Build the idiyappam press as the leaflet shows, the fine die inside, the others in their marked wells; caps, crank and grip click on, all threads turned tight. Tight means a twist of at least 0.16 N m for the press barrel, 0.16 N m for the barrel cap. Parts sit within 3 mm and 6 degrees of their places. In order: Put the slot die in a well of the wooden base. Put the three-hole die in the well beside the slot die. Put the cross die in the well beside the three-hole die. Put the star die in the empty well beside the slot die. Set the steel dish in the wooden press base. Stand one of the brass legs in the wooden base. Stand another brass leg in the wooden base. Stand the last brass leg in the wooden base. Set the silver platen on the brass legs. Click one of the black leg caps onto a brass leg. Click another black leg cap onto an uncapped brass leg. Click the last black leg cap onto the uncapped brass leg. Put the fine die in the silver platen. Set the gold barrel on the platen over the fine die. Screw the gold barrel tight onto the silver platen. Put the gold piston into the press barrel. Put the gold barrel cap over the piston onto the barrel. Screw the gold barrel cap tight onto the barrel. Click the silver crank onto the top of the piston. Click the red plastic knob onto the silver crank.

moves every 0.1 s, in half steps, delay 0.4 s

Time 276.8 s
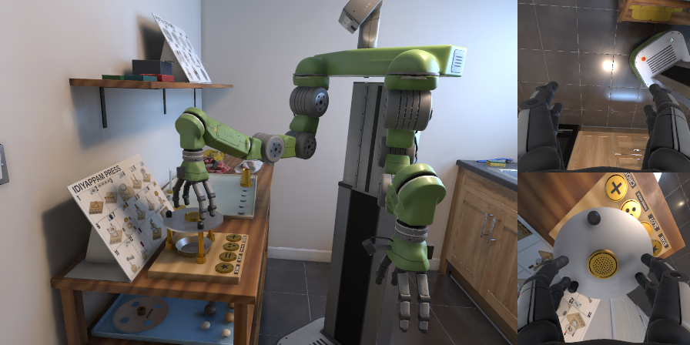C516 R452594473500600500574500433116t518436648i518568648m482567647r482433647e507555522 L576611393500600500505500600126t518574647i518426646m482426647r482574647e598573463

R497492521t500509500i500492500m500492500r500509500
R494486539t500512500i500488500m500488500r500512500
R489482569t500510500i500489500m500489500r500512500
R485484594t500508500i500489500m500489500r500511500
R482484609t500505500i500489500m500489500r500512500
R479486615t500505500i500489500m500489500r500512500
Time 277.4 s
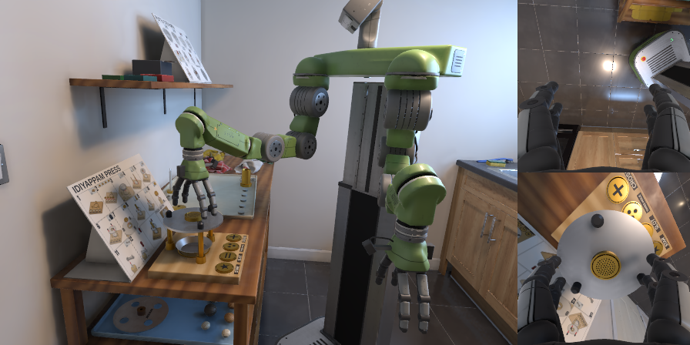C516 R451594476500600500574500433120t518432647i518568647m482568647r482432647e507555523 L576611393500600500505500600126t518574647i518426646m482426647r482574647e598573463

R477488617t500505500i500489500m500489500r500512500
R477490615t500507500i500489500m500489500r500512500
R479492615t500508500i500490500m500490500r500505500
R479492615t500509500i500496500m500495500r500505500
R481496617t500509500i500496500m500496500r500503500e499500541
